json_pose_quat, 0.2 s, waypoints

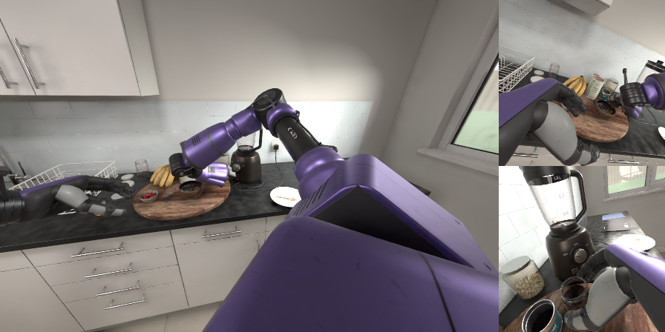R 784 -748 75, 48 -54 -69, -74 -67 0, 97, tips 27 20 218, 42 143 220, 11 143 219, -18 74 104, -38 70 95. L 795 -250 182, -45 -70 -56, -84 54 0, 99, tips 27 -19 218, 42 -144 220, 11 -145 220, -17 -70 116, -37 -68 104. Camera 110 -77 569, 50 -76 -41, -83 -55 1
{"right": {"position": [0.784, -0.748, 0.075], "rotation": [0.160, 0.841, -0.373, 0.357], "gripper": 0.097, "thumb": [0.027, 0.020, 0.218], "index": [0.042, 0.143, 0.220], "middle": [0.011, 0.143, 0.219], "ring": [-0.018, 0.074, 0.104], "little": [-0.038, 0.070, 0.095]}, "left": {"position": [0.795, -0.250, 0.182], "rotation": [0.412, 0.424, -0.774, 0.226], "gripper": 0.099, "thumb": [0.027, -0.019, 0.218], "index": [0.042, -0.144, 0.220], "middle": [0.011, -0.145, 0.220], "ring": [-0.017, -0.070, 0.116], "little": [-0.037, -0.068, 0.104]}}

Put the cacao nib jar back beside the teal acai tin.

{"right": {"position": [0.779, -0.741, 0.084], "gripper": 0.098, "thumb": [0.027, 0.019, 0.218], "index": [0.042, 0.144, 0.220], "ring": [-0.017, 0.072, 0.112], "little": [-0.038, 0.070, 0.100]}, "left": {"position": [0.795, -0.251, 0.181], "rotation": [0.411, 0.423, -0.775, 0.226], "index": [0.042, -0.145, 0.220], "middle": [0.012, -0.145, 0.220], "ring": [-0.017, -0.071, 0.115], "little": [-0.037, -0.069, 0.104]}}
